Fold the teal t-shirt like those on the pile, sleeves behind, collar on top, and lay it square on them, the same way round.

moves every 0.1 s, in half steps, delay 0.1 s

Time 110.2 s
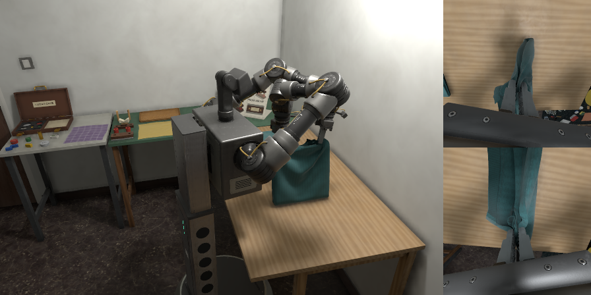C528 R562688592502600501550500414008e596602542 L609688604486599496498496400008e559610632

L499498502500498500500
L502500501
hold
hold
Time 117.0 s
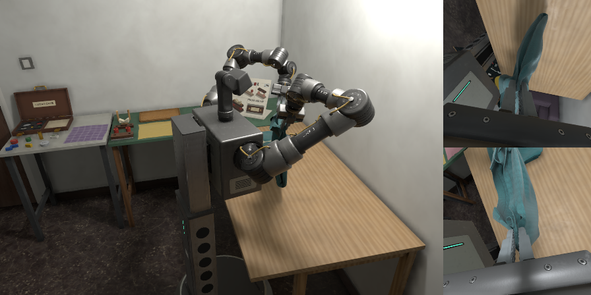C528 R564665595482588545598519502008e607607508 L565665644480584450598518492007e517609699

R480498516507482503500 L450500516494482504500
R477498519507482503500 L447500517494482504500
R476500520508482506500 L445500518494482504500
R474500520508482506500e509514515 L444500515496482505500
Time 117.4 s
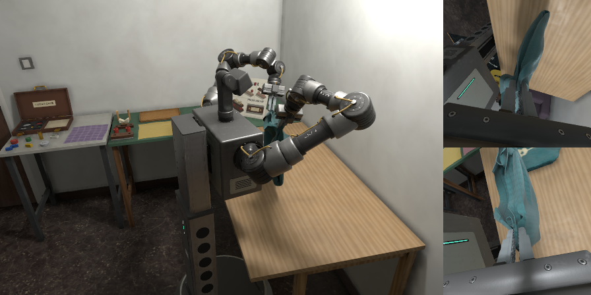C528 R559665599473584547596521518008e610612511 L553665647486582444598520506007e501618711

R474500520507482505500 L444498513497484503500
R473498519507482505500 L444498515497484503500
R470498520507482505500 L441498516495484502500e425532523
R467498521507484505500 L441500516495484502500e425532518
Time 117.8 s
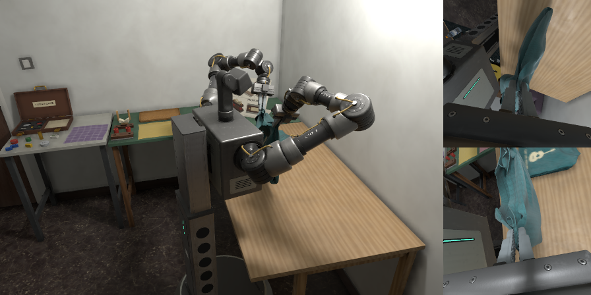C528 R554665603464581547592523531008e612614516 L542665650492580441596522517007e487625717

R469500522507486505500 L444500513497486503500
R479500513505490504500 L464500509
R492500503
L501498498499500502500
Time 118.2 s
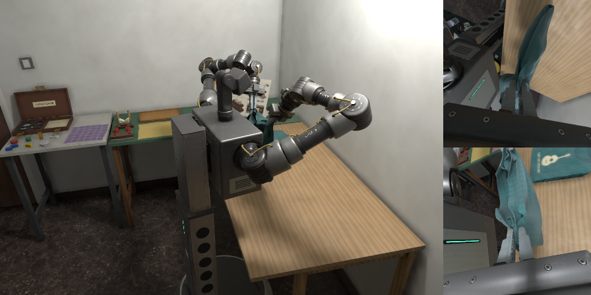C528 R549665606459578547589525538008e612616519 L534665652495579439595524523007e477629719

hold
hold
hold
hold
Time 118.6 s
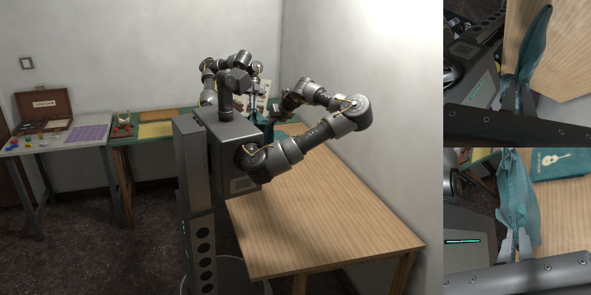C528 R550665606459578547589525538008e612616519 L534665652494579439594524523007e478629719

hold
L501500498
hold
hold
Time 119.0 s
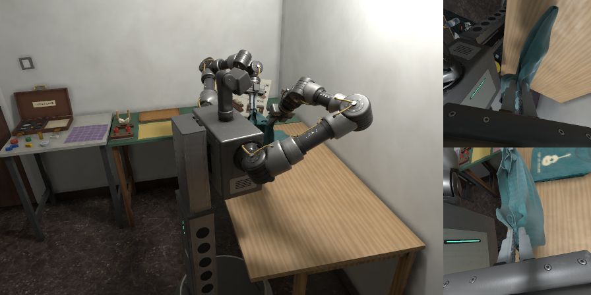C528 R550665605459578547589525538008e612616519 L534665652494579439594524523007e478629719

hold
hold
hold
hold
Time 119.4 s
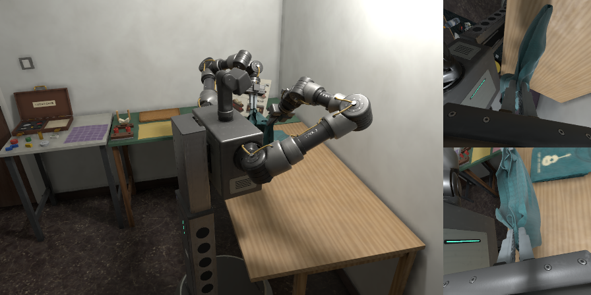C528 R549665606459578547589525538008e612616519 L534665652494579439594524523007e478629719

hold
hold
hold
hold
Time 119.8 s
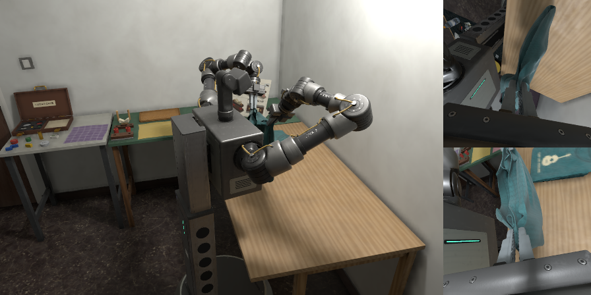C528 R549665606459578547589525538008e612616519 L534665652494579439594524523007e478629719

hold
hold
hold
hold
